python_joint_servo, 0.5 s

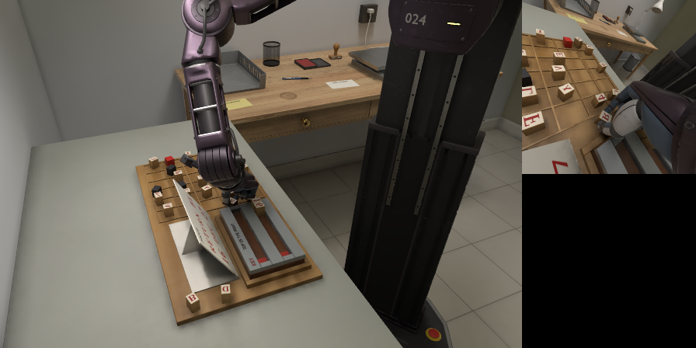R joints 67 43 -127 80 -81 72 41, 309 -306 38, -1 -21 -98, -100 2 0, 8, tips 12 24 104, 13 53 106, 6 36 62, -8 34 55, -18 33 50. Torso joints 821. Base. Camera 874 130 591, -70 -44 -56, -54 84 0
arm.servo_j([1.173, 0.748, -2.208, 1.390, -1.419, 1.248, 0.717])
arm.gripper.move(0.008)
arm.move_thumb(0.012, 0.024, 0.104)
arm.move_index(0.013, 0.053, 0.106)
arm.move_middle(0.006, 0.036, 0.062)
arm.move_ring(-0.008, 0.034, 0.055)
arm.move_little(-0.018, 0.033, 0.050)
torso.move(0.821)
base.move(0.000, 0.000, 0.000)

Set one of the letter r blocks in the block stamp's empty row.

arm.servo_j([1.169, 0.746, -2.208, 1.386, -1.421, 1.245, 0.716])
arm.gripper.move(0.000)
arm.move_thumb(0.013, 0.038, 0.101)
arm.move_index(0.015, 0.036, 0.101)
arm.move_middle(0.006, 0.036, 0.060)
arm.move_ring(-0.008, 0.034, 0.052)
arm.move_little(-0.018, 0.033, 0.048)
